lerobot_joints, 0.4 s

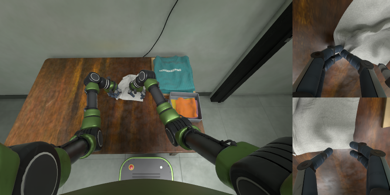R joints -24 25 68 34 -75 116, 579 62 42, -1 -2 -100, -10 -99 2, 40, tips 0 -29 145, 12 28 147, -12 28 147. L joints 10 17 76 47 -89 92, 593 216 32, 6 -11 -99, 20 -97 12, 0, tips 0 7 145, 12 -5 147, -12 -4 147. Torso joints 620. Base. Head 0 60. Camera 101 1 859, 50 0 -87, 0 -100 0
{"right_j1.pos": -23.8, "right_j2.pos": 25.0, "right_j3.pos": 68.0, "right_j4.pos": 34.5, "right_j5.pos": -74.5, "right_j6.pos": 115.8, "right_grip.pos": 32, "right_thumb_x.pos": 0.0, "right_thumb_y.pos": -29.1, "right_thumb_z.pos": 145.3, "right_index_x.pos": 11.5, "right_index_y.pos": 27.8, "right_index_z.pos": 146.7, "right_middle_x.pos": -11.5, "right_middle_y.pos": 28.1, "right_middle_z.pos": 146.6, "left_j1.pos": 10.3, "left_j2.pos": 17.1, "left_j3.pos": 76.1, "left_j4.pos": 46.8, "left_j5.pos": -89.2, "left_j6.pos": 91.7, "left_grip.pos": 0, "left_thumb_x.pos": 0.0, "left_thumb_y.pos": 6.9, "left_thumb_z.pos": 145.2, "left_index_x.pos": 11.5, "left_index_y.pos": -4.7, "left_index_z.pos": 146.7, "left_middle_x.pos": -11.5, "left_middle_y.pos": -3.7, "left_middle_z.pos": 146.9, "t1.pos": 620.2, "forward.pos": 0.0, "left.pos": 0.0, "turn_left.pos": 0.0, "pan.pos": 0.0, "tilt.pos": 60.1}

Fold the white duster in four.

{"right_j1.pos": -23.8, "right_j2.pos": 25.1, "right_j3.pos": 65.2, "right_j4.pos": 34.6, "right_j5.pos": -71.8, "right_j6.pos": 114.4, "right_grip.pos": 32, "right_thumb_x.pos": 0.0, "right_thumb_y.pos": -29.2, "right_thumb_z.pos": 145.2, "right_index_x.pos": 11.5, "right_index_y.pos": 27.9, "right_index_z.pos": 146.7, "right_middle_x.pos": -11.5, "right_middle_y.pos": 28.2, "right_middle_z.pos": 146.5, "left_j1.pos": 10.3, "left_j2.pos": 17.1, "left_j3.pos": 76.1, "left_j4.pos": 46.8, "left_j5.pos": -89.2, "left_j6.pos": 91.7, "left_grip.pos": 0, "left_thumb_x.pos": 0.0, "left_thumb_y.pos": -5.0, "left_thumb_z.pos": 139.7, "left_index_x.pos": 11.5, "left_index_y.pos": 4.0, "left_index_z.pos": 142.8, "left_middle_x.pos": -11.5, "left_middle_y.pos": 6.4, "left_middle_z.pos": 142.3, "t1.pos": 620.2, "forward.pos": 0.1, "left.pos": 0.2, "turn_left.pos": 0.0, "pan.pos": 0.1, "tilt.pos": 60.1}
